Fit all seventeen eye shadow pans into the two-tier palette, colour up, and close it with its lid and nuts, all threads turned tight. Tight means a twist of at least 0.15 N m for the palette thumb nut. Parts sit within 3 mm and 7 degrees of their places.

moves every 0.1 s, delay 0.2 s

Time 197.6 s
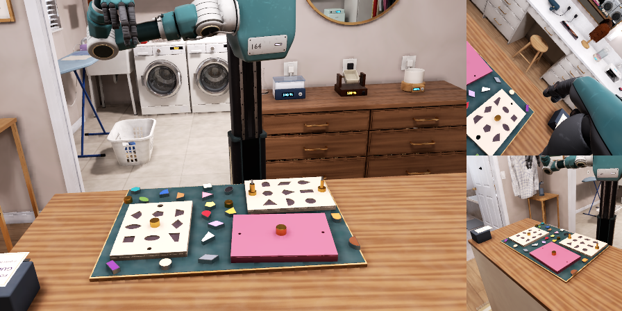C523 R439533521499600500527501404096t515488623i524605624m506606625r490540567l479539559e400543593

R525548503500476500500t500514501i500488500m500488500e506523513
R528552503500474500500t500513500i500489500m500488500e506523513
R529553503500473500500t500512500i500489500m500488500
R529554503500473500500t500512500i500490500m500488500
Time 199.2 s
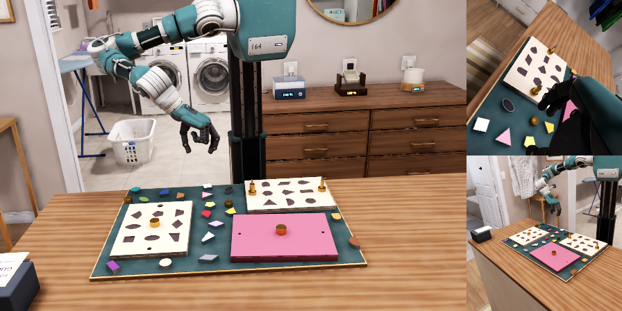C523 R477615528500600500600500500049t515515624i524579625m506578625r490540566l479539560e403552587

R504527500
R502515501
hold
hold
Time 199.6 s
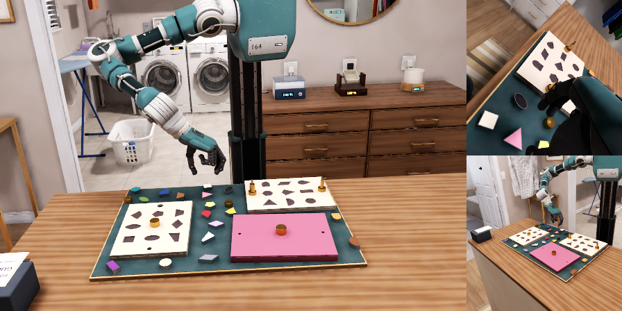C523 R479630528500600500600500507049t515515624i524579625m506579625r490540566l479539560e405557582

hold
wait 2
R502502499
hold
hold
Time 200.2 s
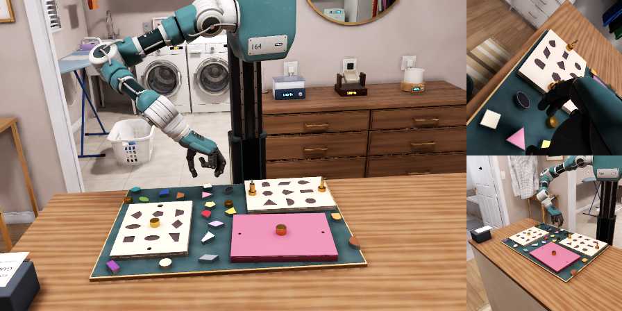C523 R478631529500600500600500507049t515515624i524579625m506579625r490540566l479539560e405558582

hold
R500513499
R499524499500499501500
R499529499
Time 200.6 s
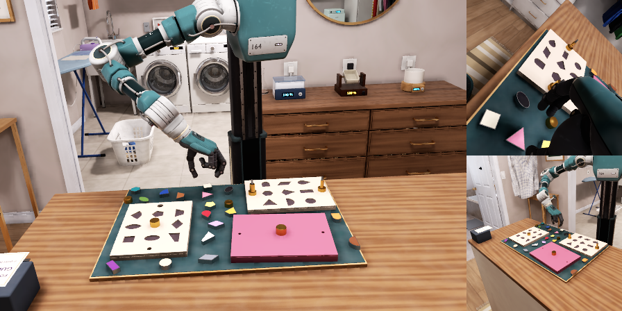C523 R479632528500600500600500507049t515515624i524579625m506579625r490540566l479539560e406559582

R500527499
R501518500501500500500
hold
hold
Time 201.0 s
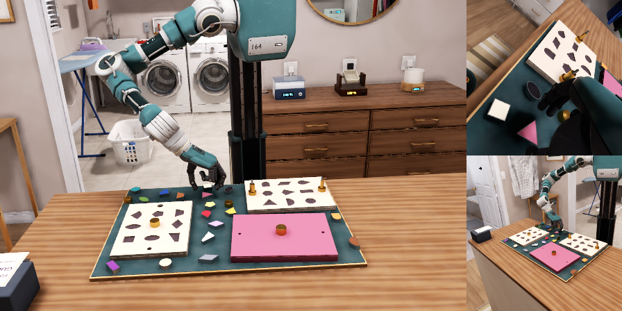C523 R478643528500600500600500508049t515515624i524579625m506579625r490540566l479539560e409566583

hold
R501505500t500505500i500495500m500495500
R501510499
R501512499t500505500i500495500m500495500
R501511500t500504500i500495500m500495500
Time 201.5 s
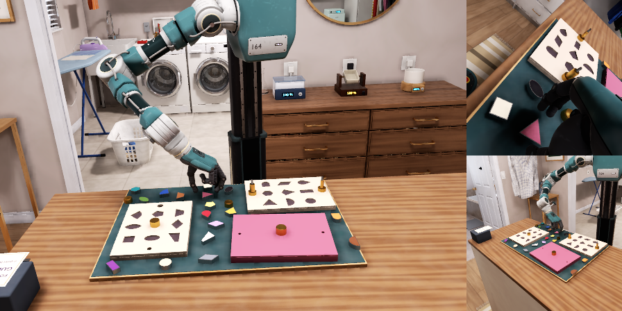C523 R478644528500600501600500508045t515517624i524577625m506576625r490540566l479539560e409568583

R501508500t500504500i500495500m500495500
R501505500t500504500i500495500m500495500
R501503500t500504500i500495500m500495500
Rt500504500i500495500m500495500
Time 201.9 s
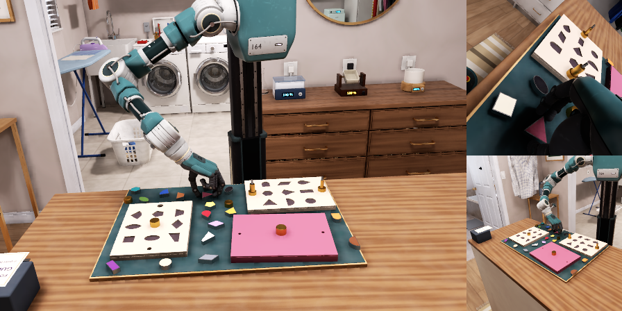C523 R478648528500600501600500508033t515522624i524570625m506570625r490540566l479539560e411571584

Rt500504500i500495500m500495500
Rt500505500i500494500m500495500
Rt499500500i500494500m500495500
Ri500499500m500494500
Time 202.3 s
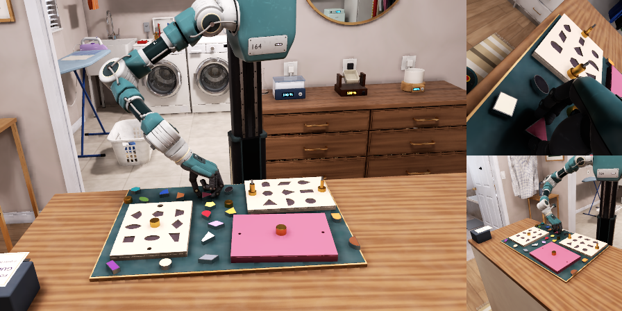C523 R478648528500600501600500508024t515526625i524565626m506564626r490540566l479539560e411571584

Rm500494499
Rt500504499i500497499m500499499
Rt501509498i499494498m500499498r500500499l500500499
Rt501513497i499493498m500497498r500500497l501500497
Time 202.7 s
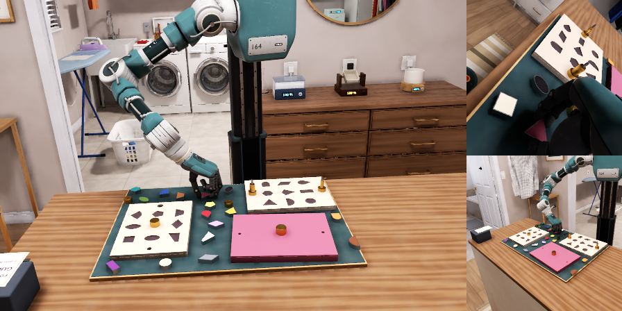C523 R478648528500600501600500508023t515524625i524563626m506560626r490540566l479539560e411571584

R501500499t501510498i499495499
R501497499t501507499m500497499r500500497l501501497
R503485499499501500500r500500497l501500497
R508474497500502500500
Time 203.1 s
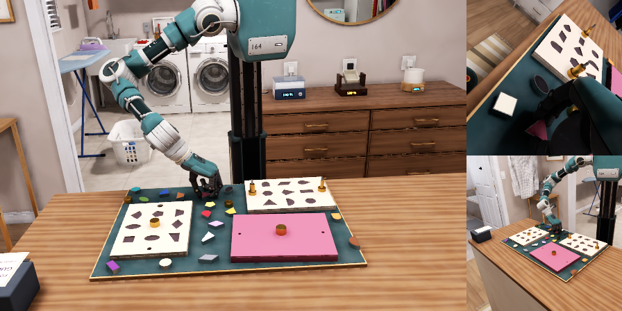C523 R478648528500600501600500508020t515527624i524561626m506561625r490540563l479539557e411571584

R525471490500508500500r500501497l500500498
R543477482500515500500
R555487477500519500500
R559496475500521500500r500501499l500501499e533543485
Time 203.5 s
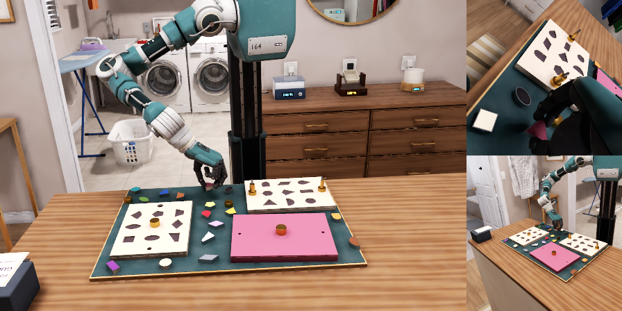C523 R484638526500600501600500500020t515526625i524561626m506561625r490540560l479539554e410568582

R560500475500522500500t500508499e541548486
R559502477500521500500t500509498m500496499r500501498l500501499e547546485
R553507479500519500500t501510497i499494498l500501499
R544512482500516500500r500501498l500501498
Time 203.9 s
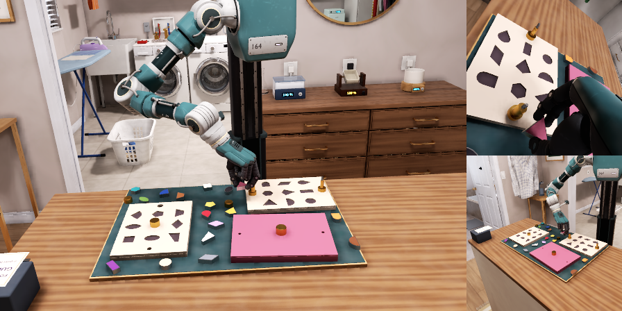C523 R509636516499600500596501471020t515526625i524561626m506561625r490542559l479540553e423585576

R526518490500510500500t501509498m500495498
R511520496
R502515500500501500500t501508499i499495499m500496498
Rt501507499i499496499m500497499l500500501
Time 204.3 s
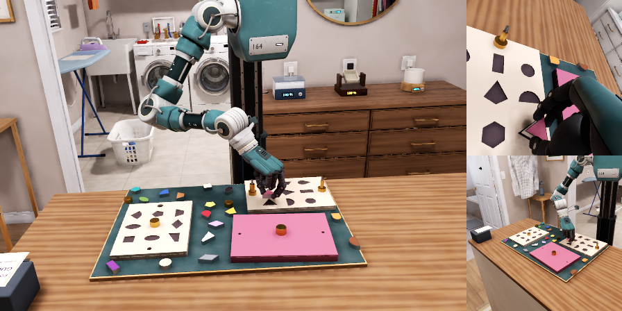C523 R524641510499600501589501454019t515527624i524560625m506561626r490542557l478542551e440598572

Rr499500501
R501501501
hold
hold
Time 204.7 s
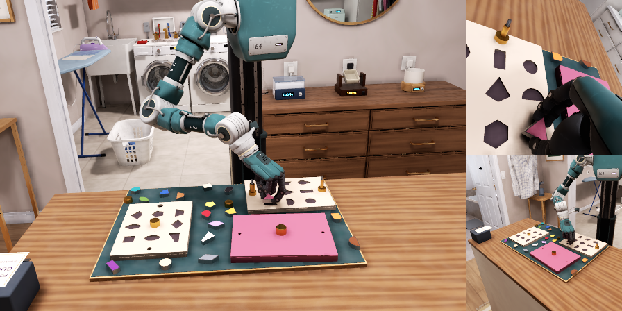C523 R524643510499600501588501453020t515526625i525560626m506561626r490542557l478542552e441599573

hold
R500501501
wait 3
R502502498499501500500
R502503495499502500500
R502503496
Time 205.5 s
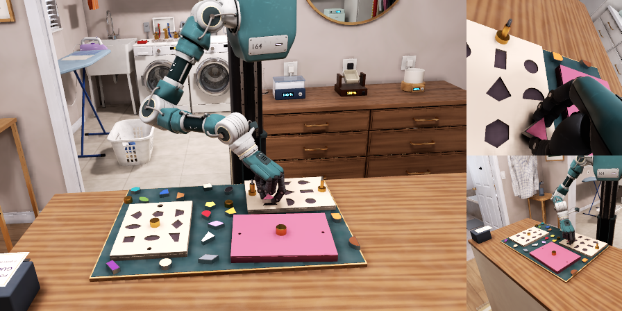C523 R524643510499600501588501453020t515526625i524560626m506561626r489542558l478542552e441599573

R501503498
R502503500
hold
R501502501
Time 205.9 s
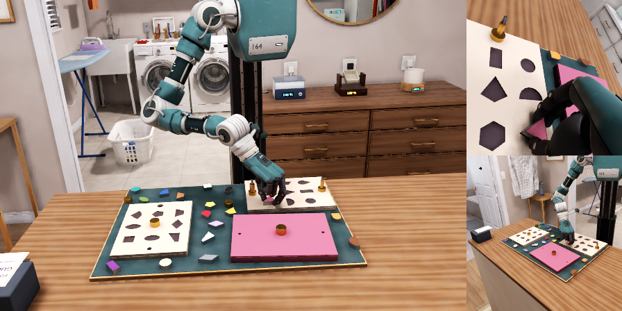C523 R525644509500600500588500452020t515526625i524560626m506561626r489542558l478542552e442600573

R500501502
R499501501
hold
R501501499
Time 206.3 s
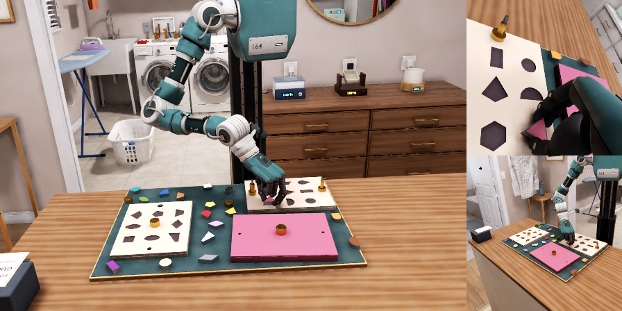C523 R525645509500600500588500452020t515526625i524560626m506561626r489542558l478542552e442600573

hold
hold
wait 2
Rt500504499i499498499m500498499
Rt500499500i500499500m500499500
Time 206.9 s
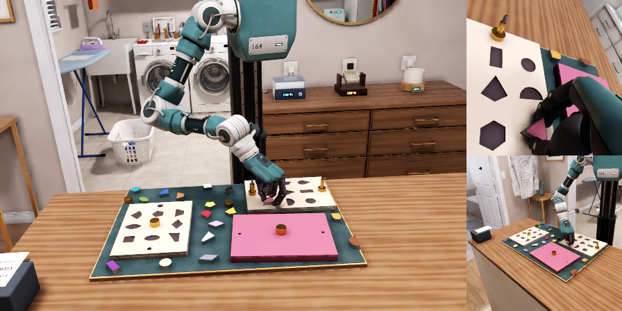C523 R525645509500600500588500452020t515526625i524560626m506561626r489542558l478542552e442600573

Ri500501500m500501500
Rt500499500i500502500m500502500
Rt500498500i500503500m500503500
Rt500497500i500503500m500504500
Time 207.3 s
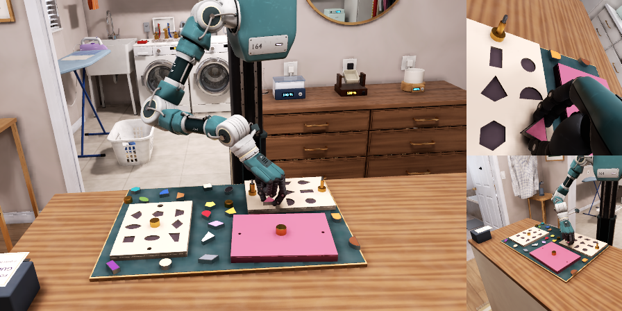C523 R525645509500600500588500452022t515524625i525561626m506561626r489542558l478542552e442600573

Rt500493500i500512500m500512500r500499503l500500502
Rt500490500i499515500m500515500r500499504l501498505
Rt500493500i499512500r500500504
Rt500498500r500501503l500500503
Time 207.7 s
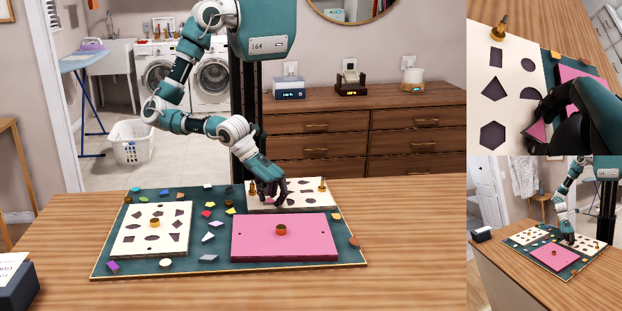C523 R525645509500600500588500452035t515520625i525569626m506569626r490542559l478541553e442600573

Rm501502500r500500502l500500502
Rr500500502
hold
Ri500499500r500500501l501500501
R501499501r500499501
R501496501m500500499l501499501
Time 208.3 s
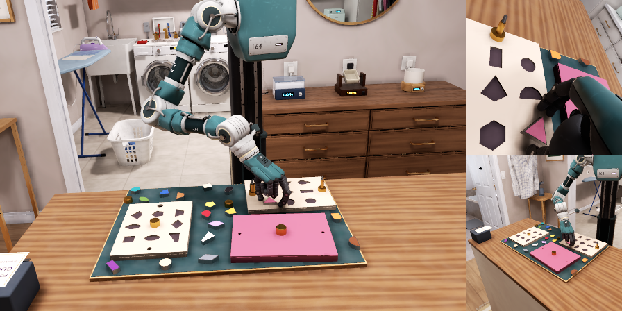C523 R525645509500600500588500452047t515516625i524578626m507578626r490542564l478540558e442600573

R501493500r500499501
R501491500m500499500
R501493500r500499501
hold
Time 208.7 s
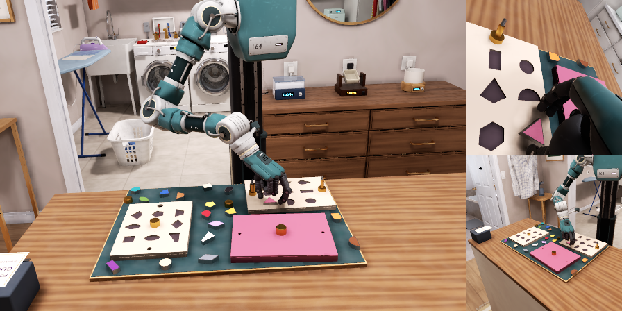C523 R525643509500600500588500452047t515516625i524577626m507578625r490541565l479539559e442599573

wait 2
Rt501499500i500502500
Rt500493501i498509501m499490495
Rt500483501i495519501m498474480
Rt500476499i493523498m499468460
Rt501479497i494518496m501479461
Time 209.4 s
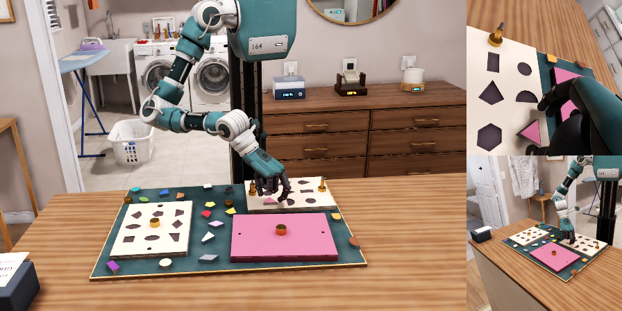C523 R525641509500600500588500452048t515514625i523580626m506575624r490540566l479539559e441599572

Ri496510497m501491473
Rm501499488
Rm500499494
Rm500500496
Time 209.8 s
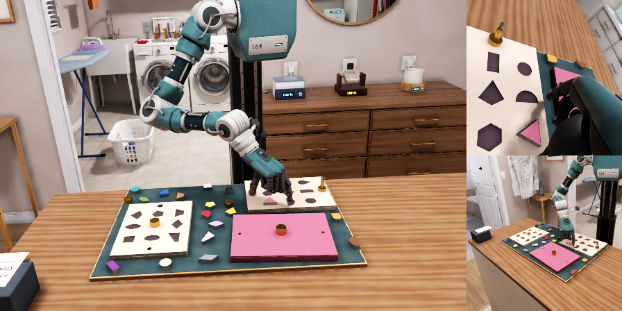C523 R525641509500600500588500452070t515490623i516604624m506544581r490540566l479539559e442599572

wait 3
Rt499500500
hold
Rt500504501i500499500
R498496500t500512502i500494502
R495489500t500517501i500489501
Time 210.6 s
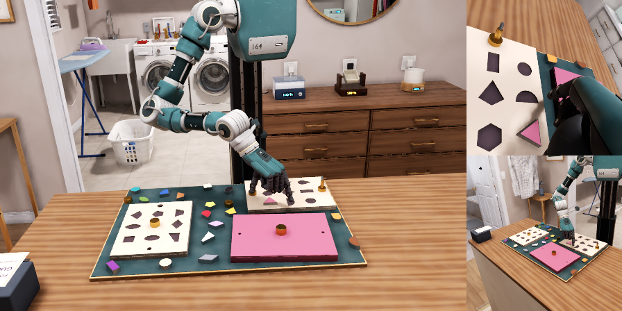C523 R525641509500600500588500452072t515488623i515606624m506543574r490540566l479539559e442599572

R486489498499499500500t500514501i500485501
R475494496500498500500t500511500i500488500
R465498495500497500500i500489500
R461500495500497500500t500507500i500495500
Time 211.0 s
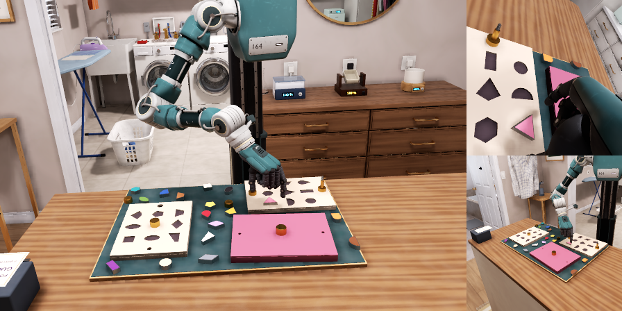C523 R521637508499600499588500453048t515505625i515591625m506543574r490540566l479539559e439597572

R460500495500497500500t500505500i500495500
R459501495500497500500i500495500e475478507
R459501494500497500500i500496500
R460501494500497500500t500498500i500499500
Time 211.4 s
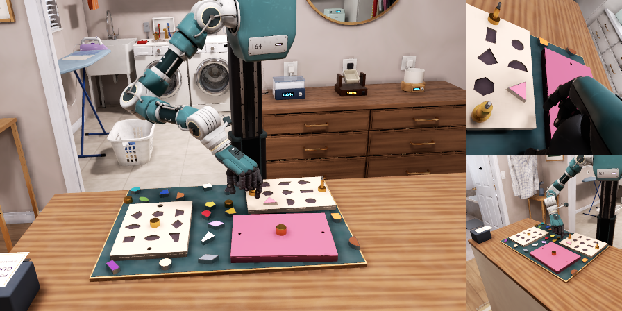C523 R504637505500600500590500456037t515512625i515583625m506543574r490540566l479539559e427589573

R461501495500497500500t500499500i500499500
R464502495500497500500t500505500i500494500m500500499r500500499l500500499
R472507496t500502500i500499500m500501500r501500500l500501500
R480512497500498500500l500500501
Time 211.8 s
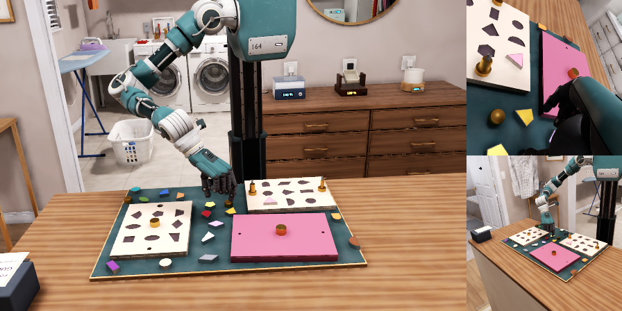C523 R487637502500600500592500460035t515512625i515580625m506543574r490540566l479539559e419580576

R489515499m500500501r500500501l500500501
R496514500
R501510501
hold
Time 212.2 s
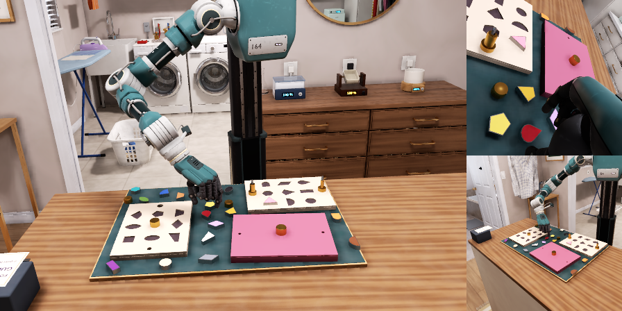C523 R479641501501600500593500462033t515514625i515579625m506544574r490540566l479539560e417578577

R501502500
hold
R501501500t500502500i500499500
R501504500500500501500t500505500i500495500
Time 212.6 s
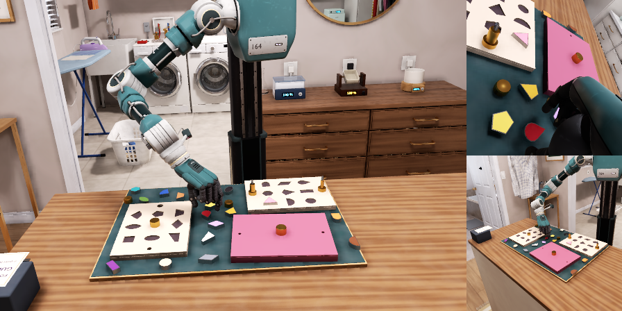C523 R479643501500600500593500462033t515514625i515580625m506544575r490540566l479539560e418579577

R500508500t500505500
R500511500t500505500i500495500
R500512500t500504500i500495500
R501510500t500504500i500495500
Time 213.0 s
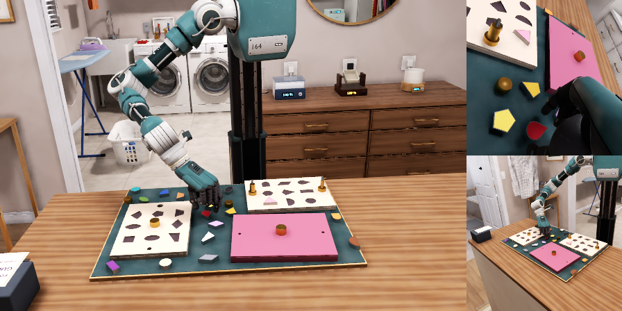C523 R479645501500600500593500462027t515518625i515575626m506544575r490540566l479539560e418580577

R501506500t500504500i500495500
R501503500t500505500i500495500
Rt500505500i500495500
Rt500505500i500495500
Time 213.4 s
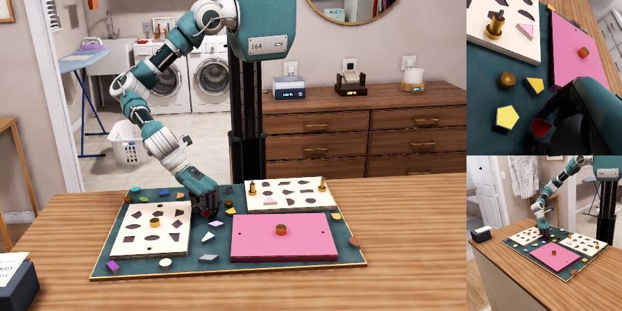C523 R479648501500600500593500462019t515522625i516570626m506543575r490540566l479539560e419581577

Rt500505500i500495500
Rt499501500i499499500
Rt500505498i500495498m500500499r500500499l500500499
Rt500509497i501491497m500500497r500500497l501500497
hold
Rt501509498m500500497r500500497
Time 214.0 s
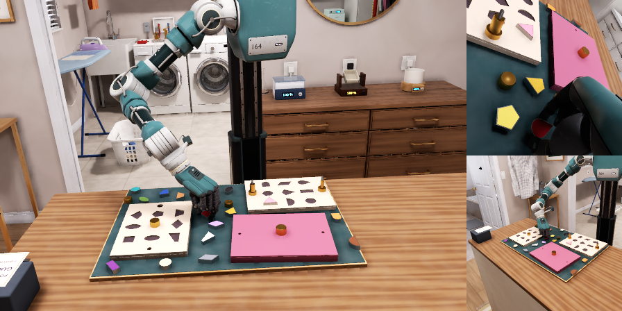C523 R479648501500600500593500462013t515527625i515566626m506543574r490540566l478539560e420581577

Rm500500497r500500497l501500497
Rm500500497
R501499500m500500497r500500497
R501488500m500500497r500500497l500500498
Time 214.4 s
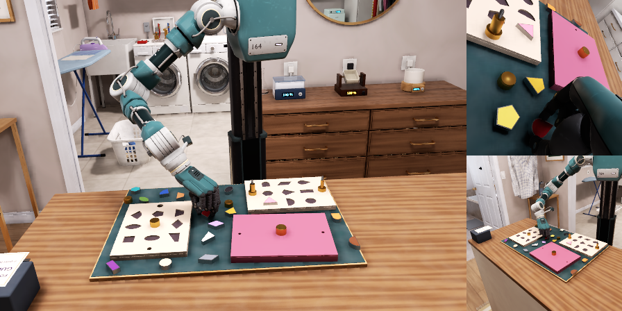C523 R479648501500600500593500462012t515527624i515565625m506544571r490540563l479539557e420581577

R501474500500499500500
R511464505500494500500m500500497r500501497l500500498
R526459512500487500500
R542467519500479500500m500500497l500501498
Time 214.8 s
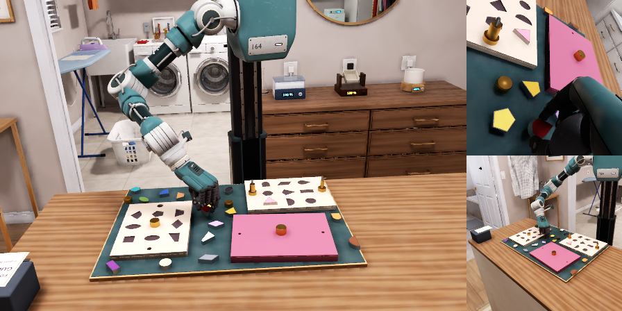C523 R479645501500600500593500463012t515527624i515565625m506544567r490539560l479539554e418579577

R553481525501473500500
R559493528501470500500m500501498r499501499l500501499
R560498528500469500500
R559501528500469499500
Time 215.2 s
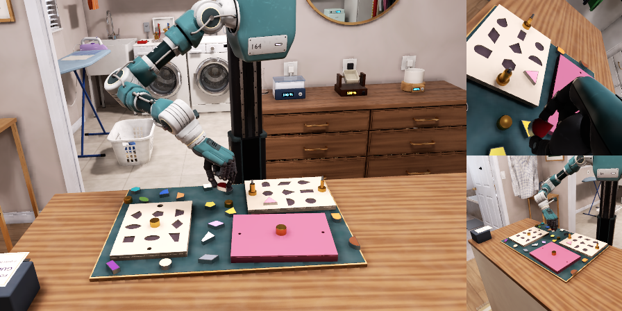C523 R494630509499600500599501489012t515527624i515565625m506544564r490540557l479540552e419578571

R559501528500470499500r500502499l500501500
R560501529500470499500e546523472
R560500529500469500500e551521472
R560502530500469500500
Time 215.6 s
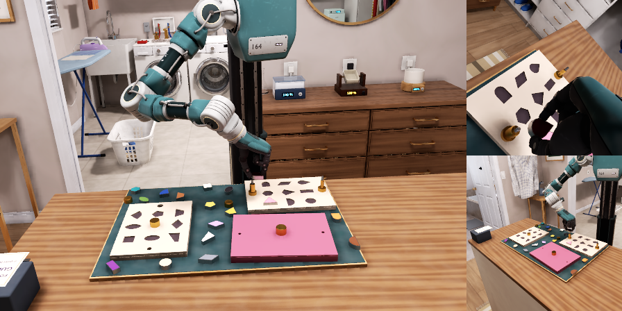C523 R518629521499600500594501533013t515527624i515565625m506545563r490541556l478541551e433587560

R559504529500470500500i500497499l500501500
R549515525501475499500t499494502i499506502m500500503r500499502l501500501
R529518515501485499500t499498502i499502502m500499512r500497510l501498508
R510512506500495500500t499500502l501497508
